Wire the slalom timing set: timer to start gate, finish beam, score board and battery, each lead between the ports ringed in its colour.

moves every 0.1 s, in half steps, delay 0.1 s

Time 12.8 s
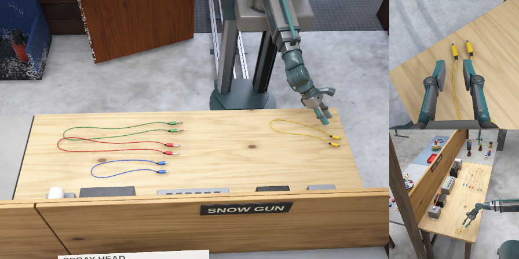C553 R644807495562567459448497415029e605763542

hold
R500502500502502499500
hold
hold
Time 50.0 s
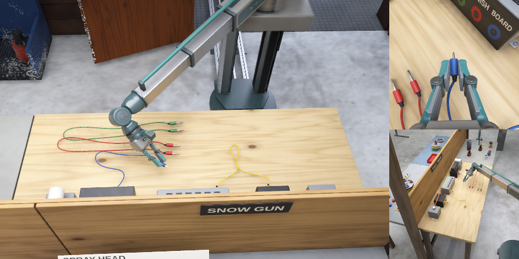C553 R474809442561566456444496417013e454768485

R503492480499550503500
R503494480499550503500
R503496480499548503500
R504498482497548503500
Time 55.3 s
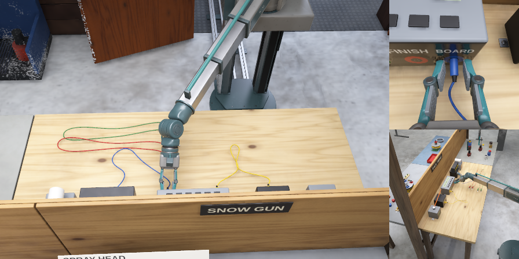C553 R482816416495566425401490497029e497774480

R502466523500498500500
R497458539499488498500
R491460552499476498500
R481470560499464498500
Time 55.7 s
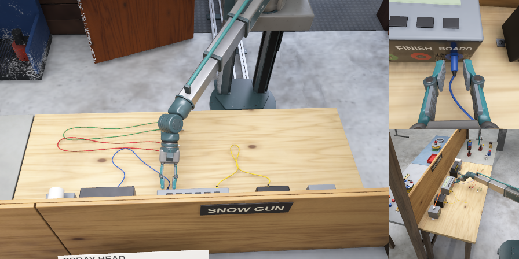C553 R482811420498566425401490494029e497770483

R476480562501456496500
R476488562501452496500
R473492561501450496500
R474494563501450496500
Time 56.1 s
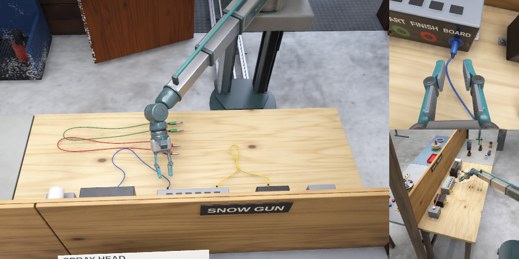C553 R478808430517566427405492470029e485767491

R474496563501450496500
R474498563502450495500
R472500563503450497500
R474500563503450497500
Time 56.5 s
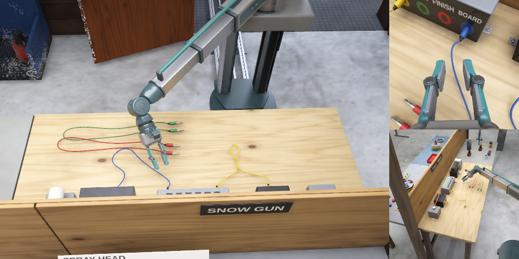C553 R474807440538566435417494445029e470767496

R472502565503450497500
R472504565503450497500
R472506565503450497500
R472508563503450497500
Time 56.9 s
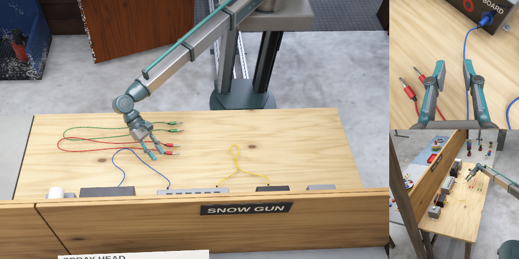C553 R470808450554566447433496426029e456767498

R472510563503450497500
R472512563505450496500
R473512561506454498500
R478510551504462499500
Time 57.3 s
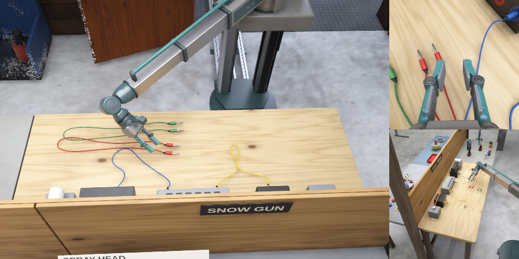C553 R465809462569565468459498409029e445768497

R484506538502470499500
R491504522
hold
hold
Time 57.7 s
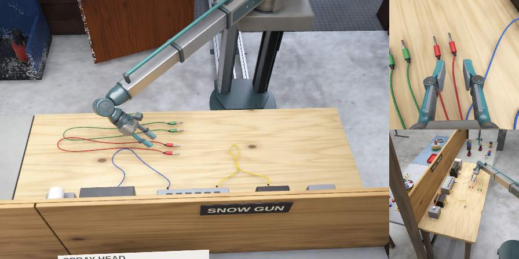C553 R462811468573565480474500403029e439770496

hold
hold
R517510494500494500500
R536518489500486500500
R562530482500478500500
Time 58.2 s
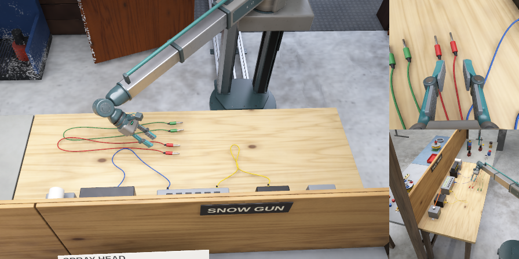C553 R463811468573565482476500403029e439770496

R574538480502474499500
R572546481500474500500
R562550482500478500500
R540550488500486500500
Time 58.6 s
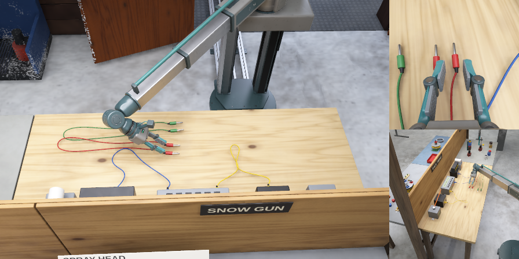C553 R475818464575565493490500400029e447775488

R523544492500492500500
R508530497
hold
hold
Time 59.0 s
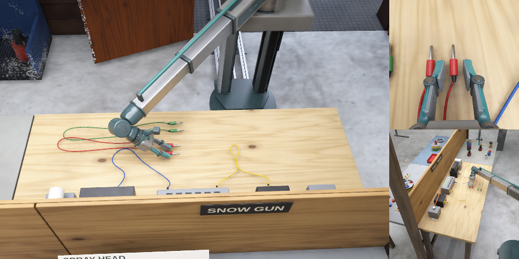C553 R479824463576565496495500400029e452782484

hold
R500500500500500500471
hold
hold
hold
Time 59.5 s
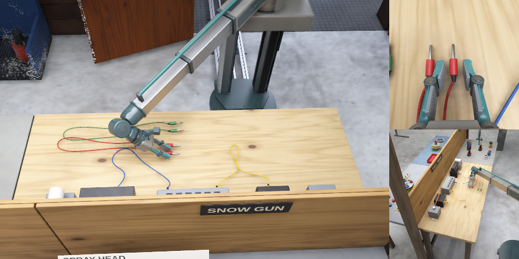C553 R479824463576565496495500400025e452782483

hold
hold
hold
hold
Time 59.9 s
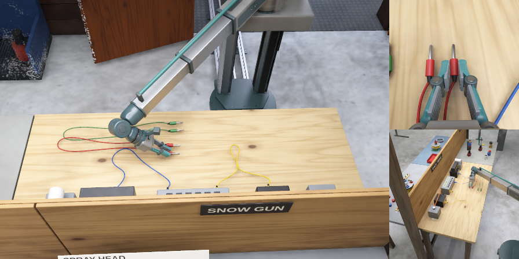C553 R479824463576565496495500400013e452782483

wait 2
R497478499
R492458496498504501500
R474442488492514501500
R455442480485526501500
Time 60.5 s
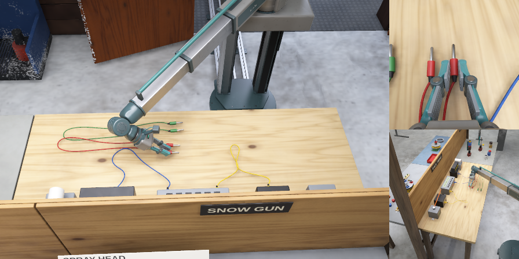C553 R478821463575565495494499400013e452780483

R437452472482536502500
R427460469480540503500
R424470466479542506500
R422474466479542507500
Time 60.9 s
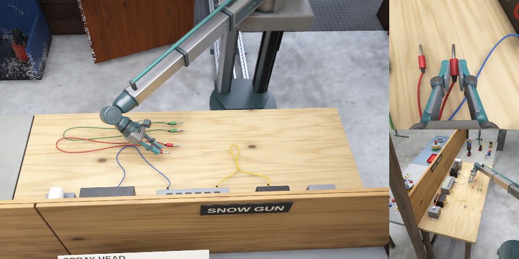C553 R468813458572565475476490404013e446772489

R422478466479542507500
R422480466480542509500
R420484467479542512500
R419488465479542514500
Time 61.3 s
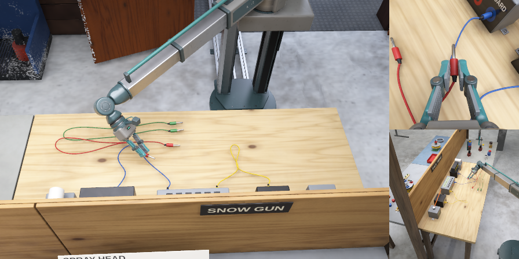C553 R455809453560564452454477414013e440769496

R420492467481544513500
R420494467481544513500
R421498469482544515500
R420500467483542517500
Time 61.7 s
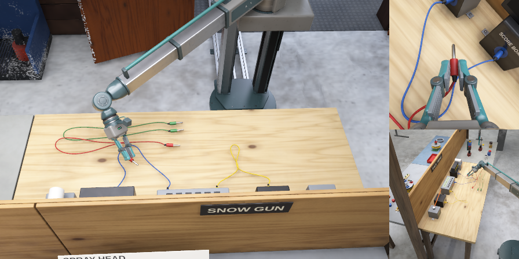C553 R442808447541561432437465430013e437769502

R420504467485542518500
R420508467487542517500
R421512469488542519500
R421514469488542519500
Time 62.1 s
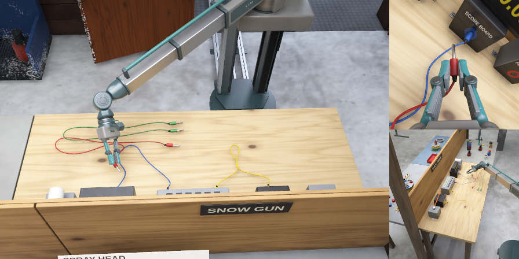C553 R429808442518558420427453450013e437771503

R421518469490542520500
R421522469490544520500
R421524469493544522500
R420526472493542522500
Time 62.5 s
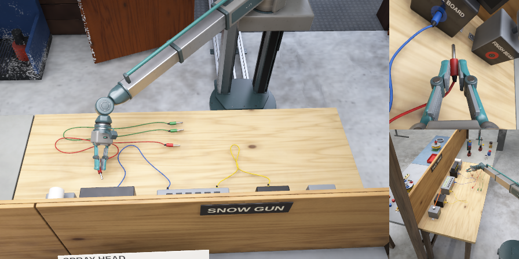C553 R415811437492554416423443471013e438776502

R422528473495542523500
R427530475495538521500
R441526477498532518500
R455518482498524513500
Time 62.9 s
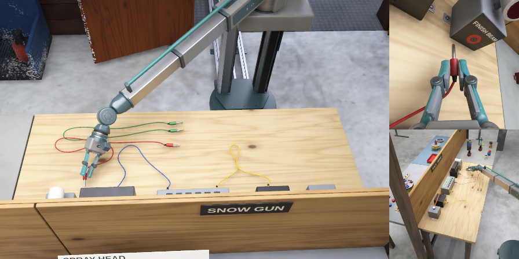C553 R403816432466548419427433490013e439782496

R473510491499516509500
R488504496499508504500
R496502499
hold
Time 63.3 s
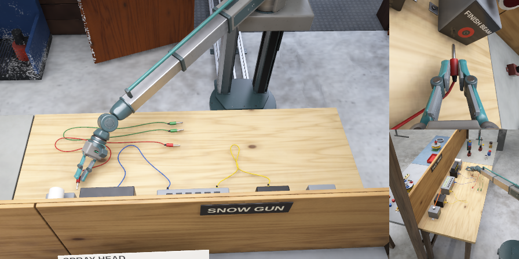C553 R398818431457546422429429497013e440786492

hold
R483500487
R465498472
R451498458
R449498453
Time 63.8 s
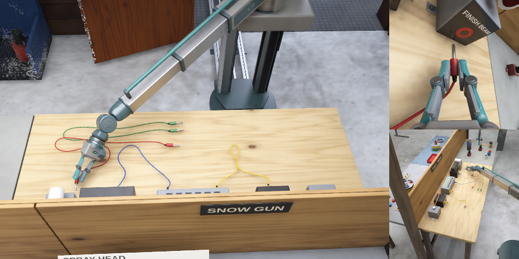C553 R396818429457546422429429497013e438786490

R465498455
R480498463
R495498470
R501498472
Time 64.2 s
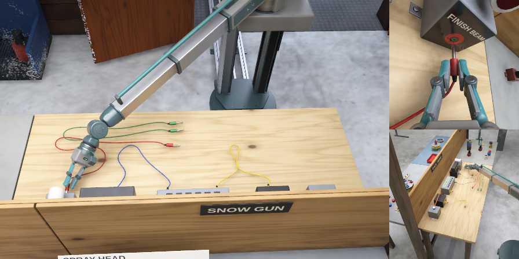C553 R390817422457546422429429497013e431786483

R502498470
R502500465
R502500463
R504500463
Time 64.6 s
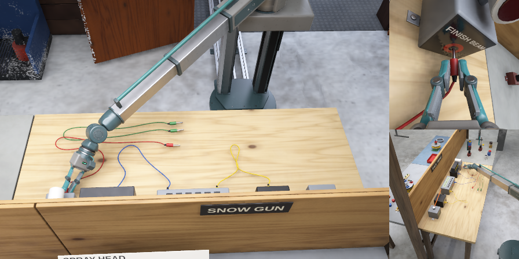C553 R389817418457546422429429497013e431786478

R502500459
R501500457498500501500
hold
hold
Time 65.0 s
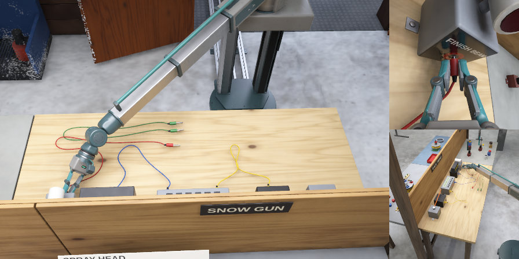C553 R390817413456547423429429497013e431786474

R498500490
R499500498
R500500500
hold
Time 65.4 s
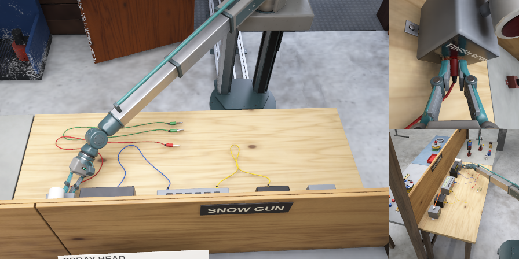C553 R390817412456547423429429497013e432786473

R501500497
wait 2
R500500500
R501500502
R501500504
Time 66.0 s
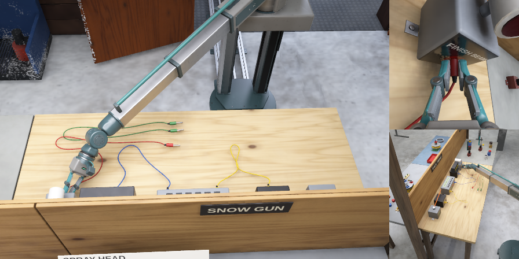C553 R390817412456546423430429497013e432786473

hold
hold
R501500502
R500500500500500500515
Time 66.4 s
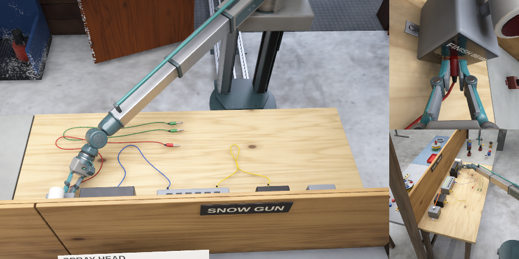C553 R390817412456546422430429498013e431786474

hold
hold
hold
hold
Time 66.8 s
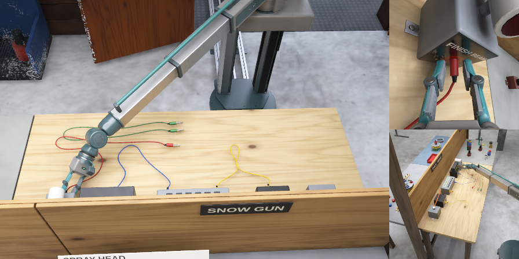C553 R390817412456546422430429498028e431786474

hold
R512488510
R525478523499498498500
R544468539500492494500
R557468552502482489500
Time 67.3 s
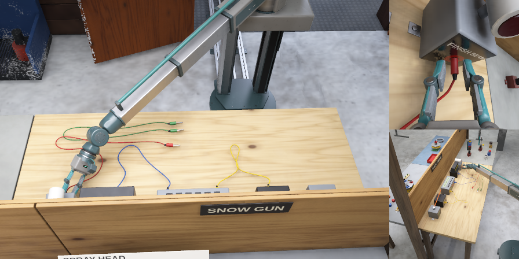C553 R392815414457546422429429497028e433785475

R566472559503472484500
R574478563503466480500
R576480564505462477500
R577484566506460475500
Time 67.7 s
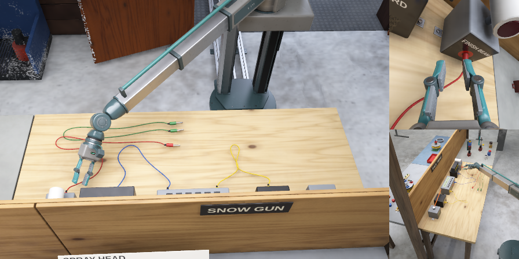C553 R403811424473550418424436485028e435778486

R577486566508458476500
R577488566508458476500
R577490566511458477500
R576492568513458476500
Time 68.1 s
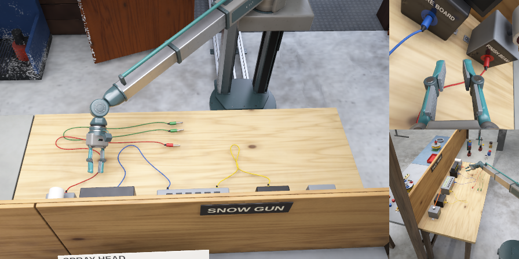C553 R415808434499556417422448465028e434773497

R578496568515458477500
R578496568515458477500
R576498568516458479500
R576500570517458481500
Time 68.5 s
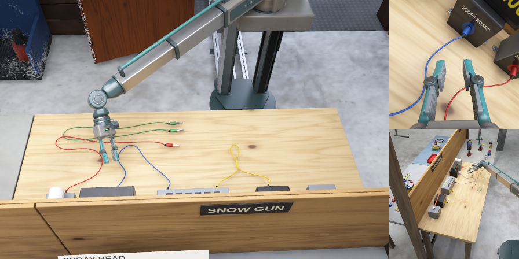C553 R427808444522560423426459447028e433770504

R576502570519458482500
R576504570521458482500
R576504568522458484500
R574506569522458484500
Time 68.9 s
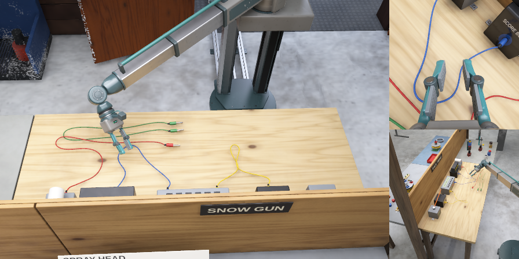C553 R441808457548563439439474425028e433768507

R574508569522458486500
R574510569523458487500
R573512567524460489500
R568512565523462492500
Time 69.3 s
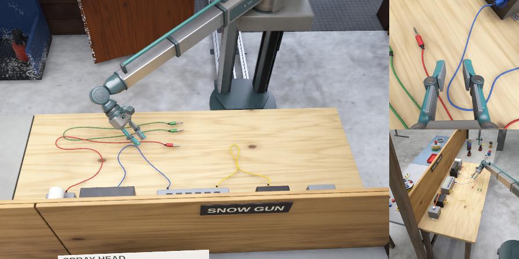C553 R453809469565565460457488411028e435768507

R555510552519468493500
R542508540515476495500
R525506523509484497500
hold
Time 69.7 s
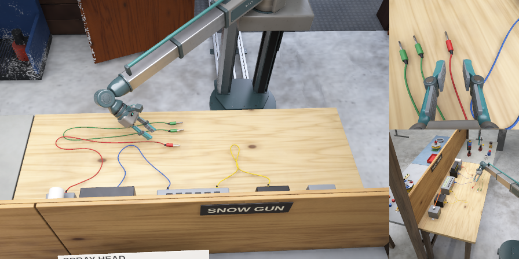C553 R461810477572566477472498404028e439769506

hold
hold
R517510494500494500500
R536518489500488500500
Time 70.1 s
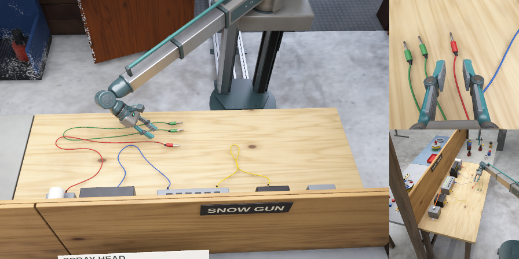C553 R463811478573566481475500403028e440770505

R560530483500478500500
R572538481500474500500
R570546481500474500500
R560550483500478500500
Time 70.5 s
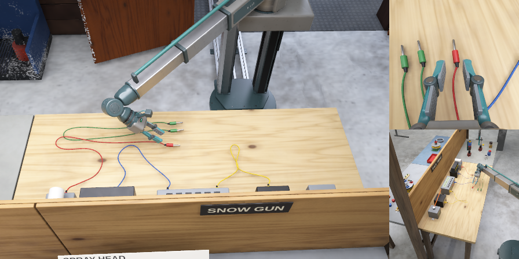C553 R472816475575566490487500401028e446773499

R538548488500484500500
R521544493
R508530497
hold
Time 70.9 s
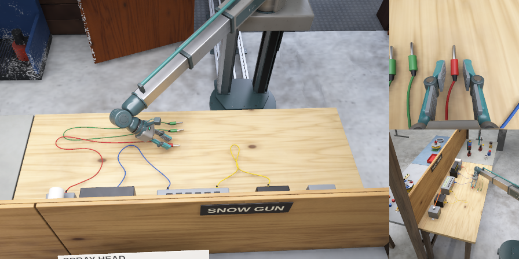C553 R479823473575566497495500400028e453780493

R502504499
hold
R500500500500500500472
hold
hold
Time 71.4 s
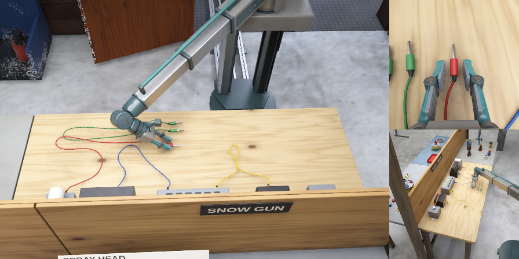C553 R479824473575566497495500400028e453782493

R500500500
hold
hold
hold
